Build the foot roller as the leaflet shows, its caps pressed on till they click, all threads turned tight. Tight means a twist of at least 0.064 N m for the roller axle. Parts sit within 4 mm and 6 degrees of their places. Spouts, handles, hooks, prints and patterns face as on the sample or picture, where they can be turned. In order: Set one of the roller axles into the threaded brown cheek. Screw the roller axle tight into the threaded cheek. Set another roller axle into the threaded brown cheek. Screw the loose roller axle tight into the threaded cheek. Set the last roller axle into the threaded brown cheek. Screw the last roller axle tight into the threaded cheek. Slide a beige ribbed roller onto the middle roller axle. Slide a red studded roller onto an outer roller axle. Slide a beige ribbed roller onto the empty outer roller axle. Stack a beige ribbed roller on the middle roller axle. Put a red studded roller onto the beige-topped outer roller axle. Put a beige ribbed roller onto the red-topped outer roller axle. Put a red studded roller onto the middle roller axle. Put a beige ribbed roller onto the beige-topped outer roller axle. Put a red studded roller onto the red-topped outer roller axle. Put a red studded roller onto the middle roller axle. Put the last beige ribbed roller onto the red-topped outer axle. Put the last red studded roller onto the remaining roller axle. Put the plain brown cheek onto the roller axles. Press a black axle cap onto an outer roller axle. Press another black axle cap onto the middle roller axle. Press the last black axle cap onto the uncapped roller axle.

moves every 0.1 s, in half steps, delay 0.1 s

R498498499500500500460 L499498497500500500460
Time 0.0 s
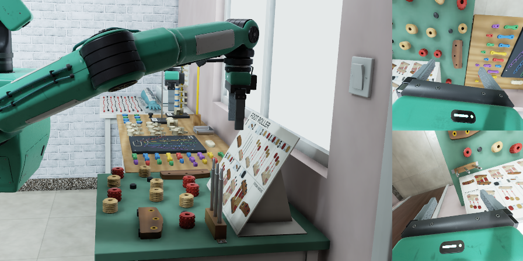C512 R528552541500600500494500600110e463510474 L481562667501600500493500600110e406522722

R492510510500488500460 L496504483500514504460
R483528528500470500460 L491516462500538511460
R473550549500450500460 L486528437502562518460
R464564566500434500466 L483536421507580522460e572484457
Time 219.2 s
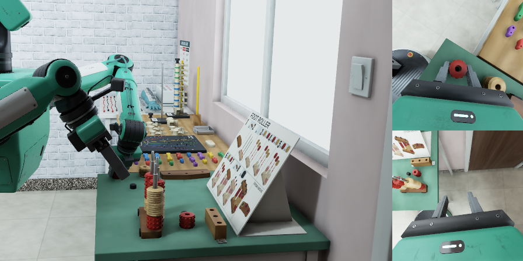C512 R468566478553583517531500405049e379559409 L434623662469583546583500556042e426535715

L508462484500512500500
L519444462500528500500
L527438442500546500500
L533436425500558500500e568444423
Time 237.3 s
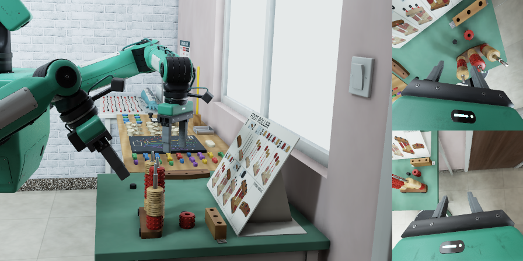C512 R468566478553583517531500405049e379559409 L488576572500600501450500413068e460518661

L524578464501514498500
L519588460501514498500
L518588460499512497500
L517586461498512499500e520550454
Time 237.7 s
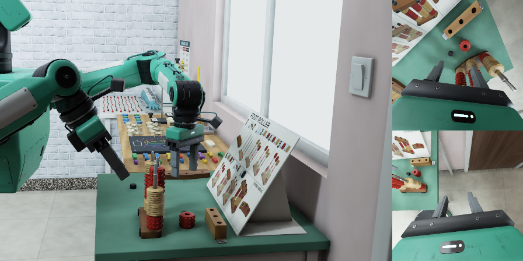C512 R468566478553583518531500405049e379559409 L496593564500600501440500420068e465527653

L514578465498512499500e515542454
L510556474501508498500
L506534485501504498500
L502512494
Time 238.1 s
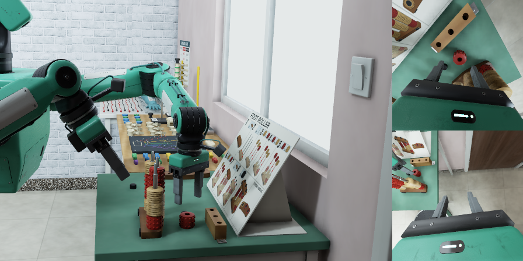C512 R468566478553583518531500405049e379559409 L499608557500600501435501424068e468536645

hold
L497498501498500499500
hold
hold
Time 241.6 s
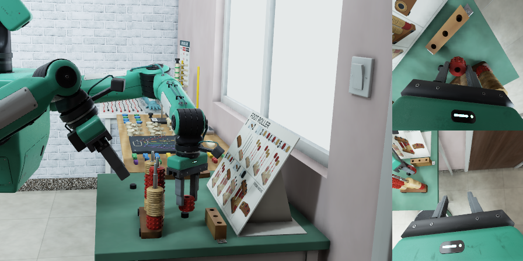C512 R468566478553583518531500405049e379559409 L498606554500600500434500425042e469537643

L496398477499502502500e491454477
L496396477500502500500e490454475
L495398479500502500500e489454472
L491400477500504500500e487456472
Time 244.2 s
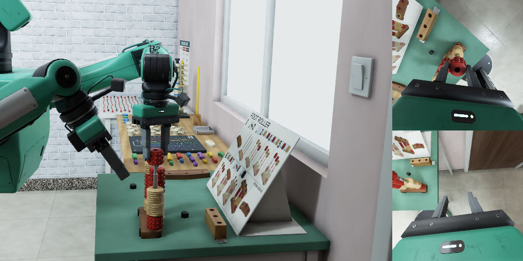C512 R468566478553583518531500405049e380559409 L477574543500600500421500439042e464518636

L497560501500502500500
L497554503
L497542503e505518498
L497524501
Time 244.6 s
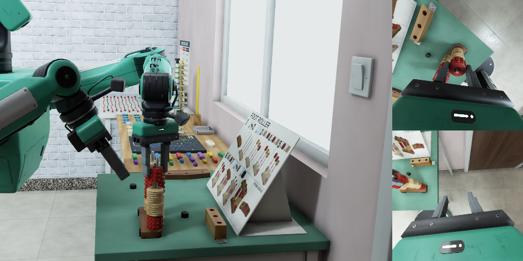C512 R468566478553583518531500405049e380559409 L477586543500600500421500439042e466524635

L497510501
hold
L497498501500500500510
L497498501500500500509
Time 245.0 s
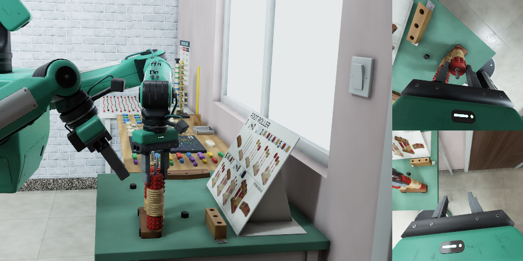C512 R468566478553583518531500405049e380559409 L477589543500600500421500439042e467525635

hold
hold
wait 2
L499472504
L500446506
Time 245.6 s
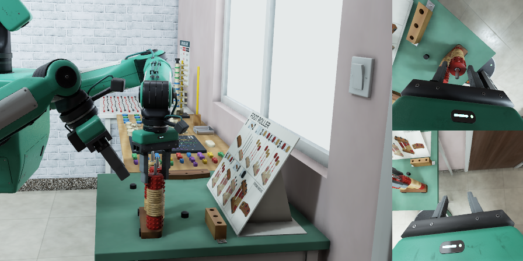C512 R468566478553583518531500405049e380559409 L477589543500600500421500439051e467525635

L506430517500494500500
L517432534500490500500e489468528
L534444562500482500500e487472551
L546464586500476500537e489486569
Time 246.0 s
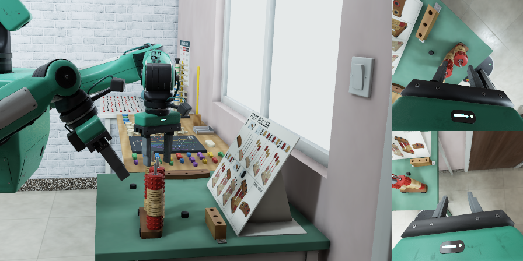C512 R468566478553583518531500405049e380559409 L479577546500600500423500436051e465520639

L550480598500474500500e487496579
L546490603500472500500e486500580
L533508605500472500500e483508583
L519524606500472500500e482516587
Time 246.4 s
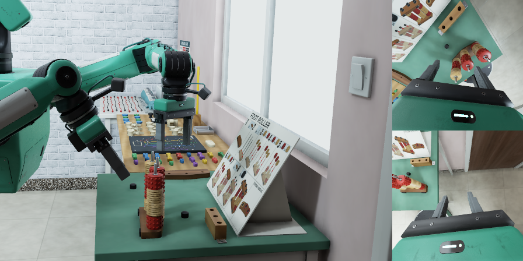C512 R468566478553583518531500405049e380559409 L489572565500600499436500424088e462517655

L508536608500472500500e477522588
L505542609500472500500e473522588
L504544608500472500500e470526583
L504542607502472501500e467526580
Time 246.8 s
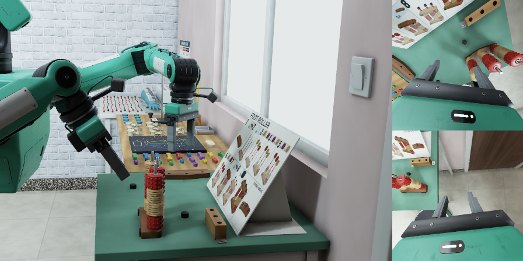C512 R468566478553583518531500405049e379559409 L493579587500600499453499412088e457521674

L504544608502472501500e462526577
L505544611500472500500e458528576
L505544609501474498500e455528573
L504544608501472498500e452526569
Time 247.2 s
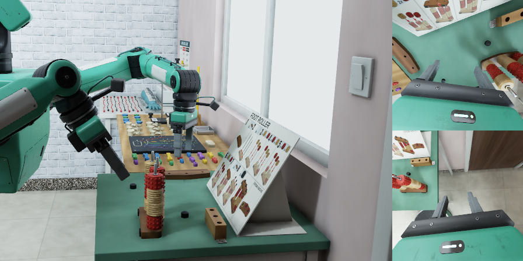C512 R468566478553583518531500405049e379559409 L494588609500600499472499404088e448527691

L504544608500472500500e452528563
L504544608500472500500e449528562
L505544609500472500500e452528552
L504544607502472501500
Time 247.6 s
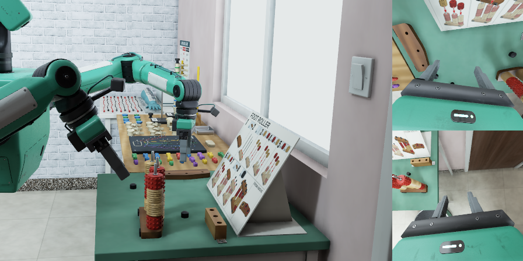C512 R468566478553583518531500405049e379559409 L495598632500600499492499400088e437532705

L504542607502472501500
L504544608500472500500
L505542605500474500500e454522536
L503540598501476498500e459516529
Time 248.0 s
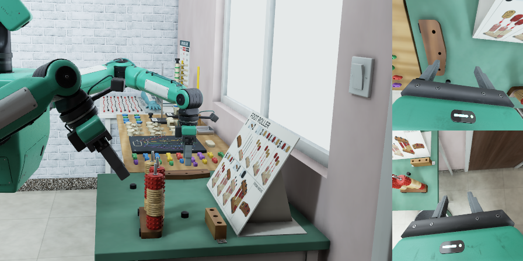C512 R468566478553583518531500405049e379559409 L497606651500600500509500400088e427539715

L503528572503482499500
L501518543502488501500
L501506520
hold
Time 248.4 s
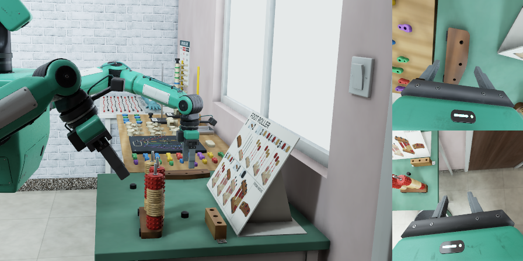C512 R468566478553583517531500405049e379559409 L498614670500600500525500403088e420542720

hold
hold
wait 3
L499496497
hold
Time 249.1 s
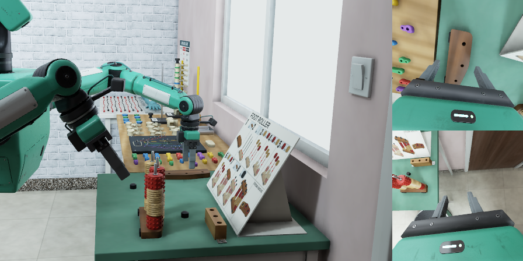C512 R468566478553583517531500405049e379559409 L498614671500600500526500403088e420542720

hold
hold
L493516497
L486532492
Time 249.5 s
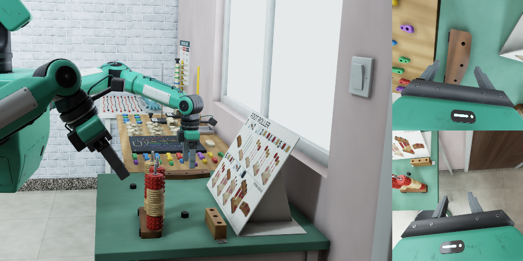C512 R468566478553583517531500405049e379559409 L498614670500600500526500403088e420542720

L486544492
L489544496
L494532498
L496518500
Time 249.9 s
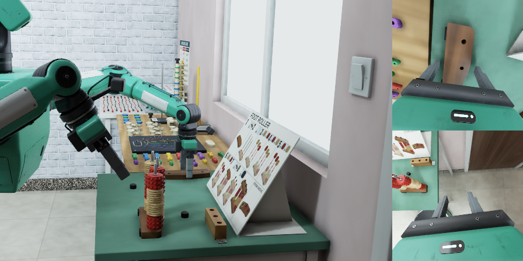C512 R468566478553583517531500405049e379559409 L496623669500600500526500403088e421545720

L498506499
L497502501
hold
L499498502500500500460
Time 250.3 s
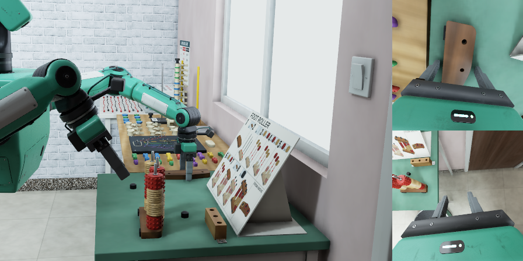C512 R468566478553583517531500405049e379559409 L495625669500600500526500403088e421546720

L500498500500500500460
L498498499501500498460
L498500499499500497460
L497498501498500499490
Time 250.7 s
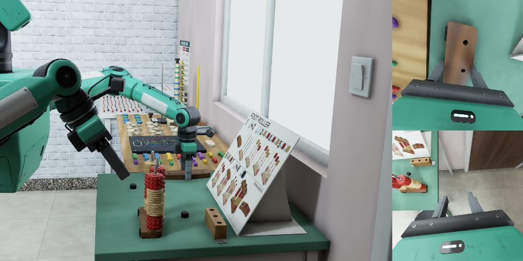C512 R468566478553583517531500405049e379559409 L496625669500600500526500403063e421546720

L497498501500500500490
L498500499500500500490
hold
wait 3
L498482499e503488497
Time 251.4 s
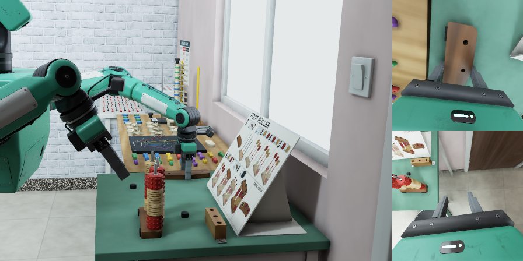C512 R468566478553583517531500405049e379559409 L495625669500600500526500403063e421546720

L495464496500498500500
L489450479500490500500
L479446455500482500500
L468448432500474500500
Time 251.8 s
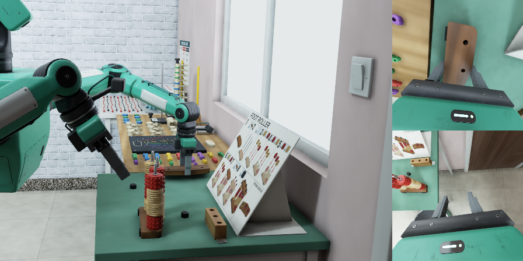C512 R468566478553583517531500405049e379559409 L495620668500600500527500404063e420543720

L460452414500466500500
L455456406500462500500e531474475
L454458403500462500500e534468472
L455458404499464502500e537470469
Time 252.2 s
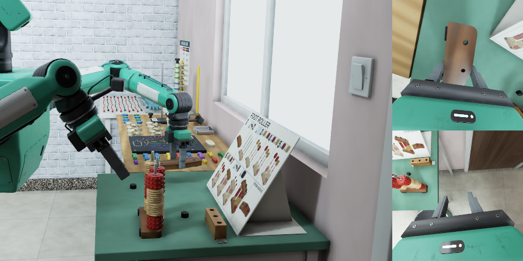C512 R468566478553583517531500405049e379559409 L487609650500600500550500413063e423539717

L455456404499462502500e541470464
L455456406500462500500e544468459
L454456403500462500500e546466453
L454458403498462499500e546464447
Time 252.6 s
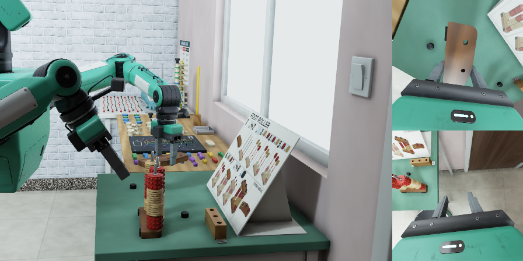C512 R468566478553583517531500405049e379559409 L478601630500600500571500430063e432532710

L454458403498462499500e546460441
L455456406500462500500e546456436
L455458406500462500500e546458430
L455458406498462499500e542456424
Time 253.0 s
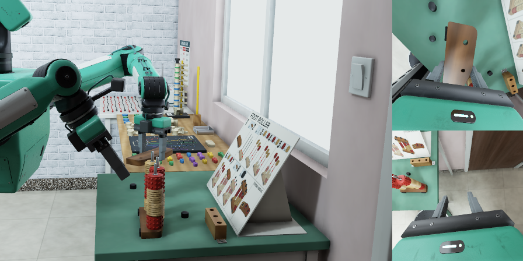C512 R468566478553583517531500405049e379559409 L468592610500600500587500451063e441523698

L455458406497462501500e537454420
L459456405499462502500e534452412
L466458404500462500500e531452407
L480458400498462499500e526456403
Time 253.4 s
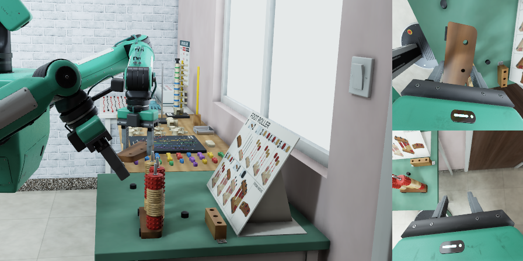C512 R468566478553583517531500405049e379559409 L459584590500600500597500477063e449513681

L494460399498464499500e523460402
L501462402500466500500e518468402
L505464408500468500500e512472406
L505474431498476499500e507482432
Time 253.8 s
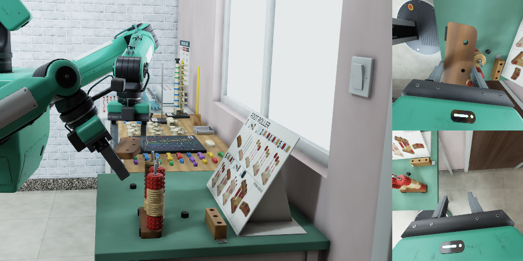C512 R468566478553583517531500405049e379559409 L457576568500600500600500503063e454504660

L503482458498486499500e503488458
L499490485
hold
hold
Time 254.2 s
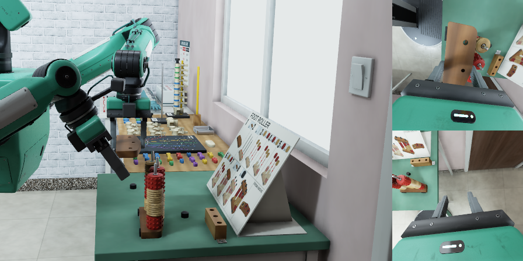C512 R468566478553583518531500405049e380558409 L458572558500600500599500516063e455501650

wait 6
L497498503
hold
L499498504
L499498504
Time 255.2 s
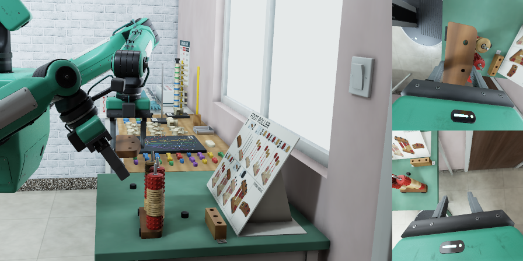C512 R468566478553583518531500405049e379559409 L458572558499600500599501515063e455501650

hold
L501498503
L519498501
L542500501
L559502501500498500500
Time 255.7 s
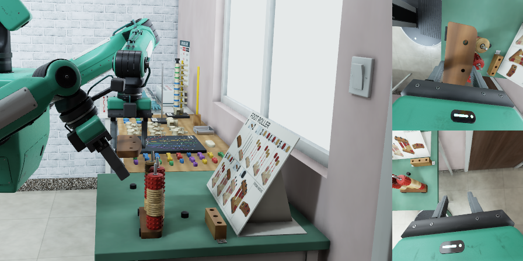C512 R468566478553583518531500405049e379559409 L460572558500600500599500515063e455502650

L563504503e508516495
L548506503
L529506503
L513506501
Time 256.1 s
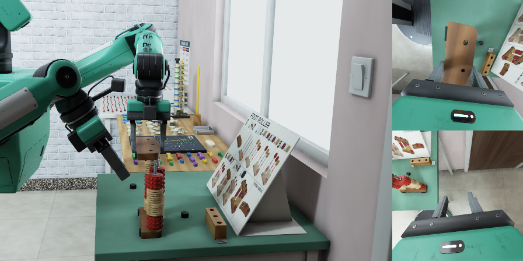C512 R468566478553583518531500405049e380559409 L471574558499600500599501516063e457505650

L506510500
L501514503
L499518502
L497524503
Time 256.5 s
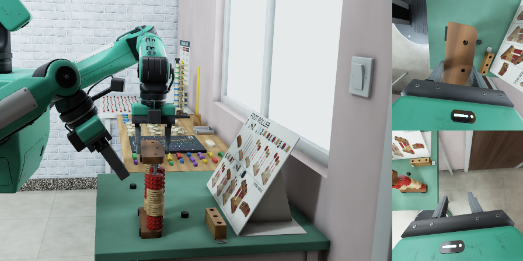C512 R468566478553583518531500405049e380559409 L474576558499600500599501516063e458507649

L497528501
L499528504
L499522504
L497512503
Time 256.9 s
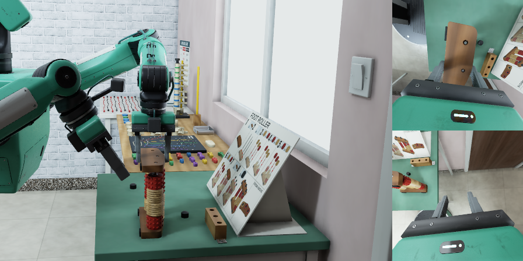C512 R468566478553583518531500405049e380559409 L474582558499600500599501516063e460510649

L497506503
Le500494496
hold
hold
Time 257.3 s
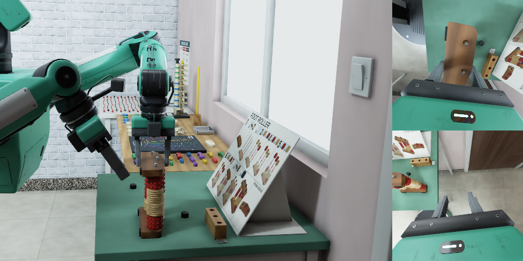C512 R468566478553583518531500405049e380559409 L474584558499600500599501516063e460511649

hold
hold
L499498504500500500513
hold
hold
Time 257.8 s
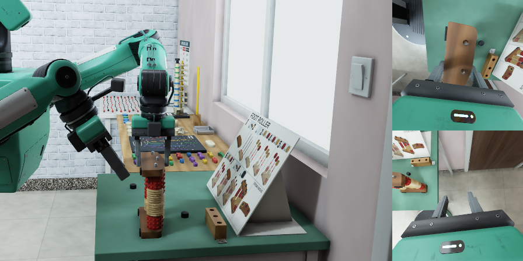C512 R468566478553583518531500405049e379559409 L474584558499600500599501516065e460510649

hold
hold
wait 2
L497480501
L500460504503498499500
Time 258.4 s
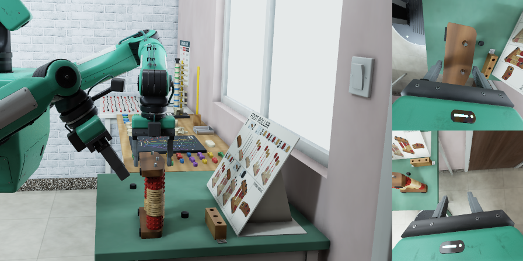C512 R468566478553583518531500405049e379559409 L474584558499600500599501516076e460510649

L516452515508490501500
L537458527515480501500
L562472541524468505500
L575490550531460510470e503496458
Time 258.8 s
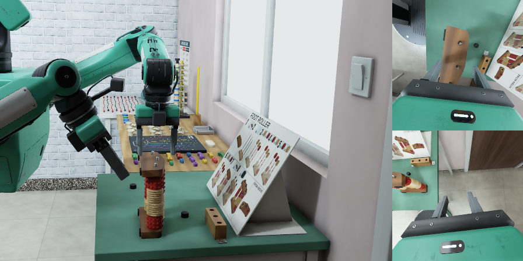C512 R468566478553583518531500405049e379559409 L478576561499600505597500523076e458507648

L573512549532460512500e510510452
L561530543526466510500e516526457
L538560529517478506500e520540469
L519584518509488504500e522550481
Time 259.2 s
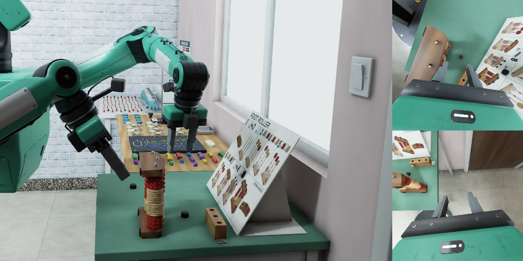C512 R468566478553583518531500405049e379559409 L493578570487596524587500548046e460508640

L509600510506494502500e524556483
L506604507504496501500e523558485
L506602507502496501500e521558484
L504594506e518556487
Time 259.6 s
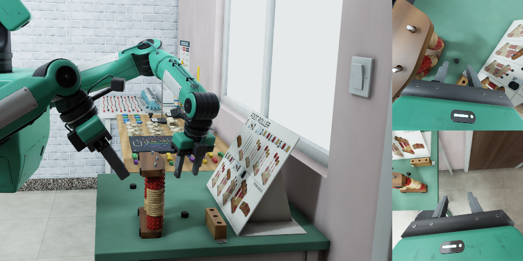C512 R468566478553583518531500405049e379559409 L497597573482594528584500554046e465519637

L502570505500498500500e513546488
L501542503e508530490
L499518502e502510494
Le502504494
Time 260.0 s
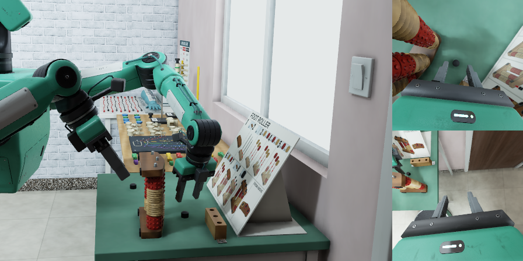C512 R468566478553583518531500405049e380559409 L498612573481594528583500556046e467528635

hold
hold
L499498502
hold
hold
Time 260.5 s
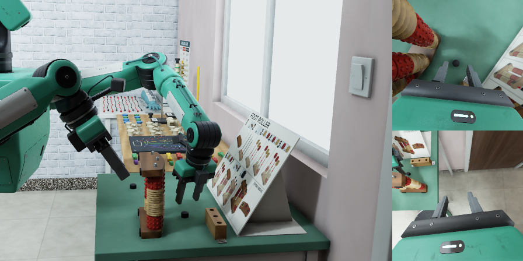C512 R468566478553583518531500405049e379559409 L498613573481594528583500556046e467528635

hold
L495516502502500501500
L492532503
L492544503
L494544504
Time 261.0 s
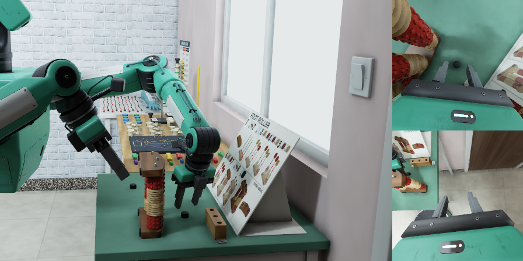C512 R468566478553583518531500405049e379559409 L497618573481594529583500556046e468530635

L494534504
L497518503
L499506502
hold
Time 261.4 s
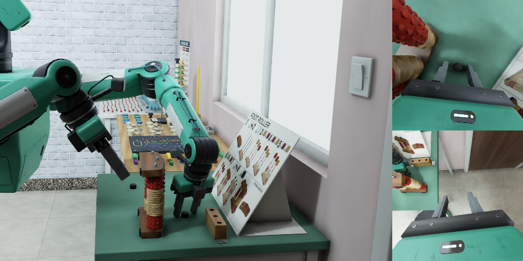C512 R468566478553583518531500405049e379559409 L497624574481594529583500556046e469535634

hold
L497498501500500500460
L497498501500500500460
L497498501500500500460
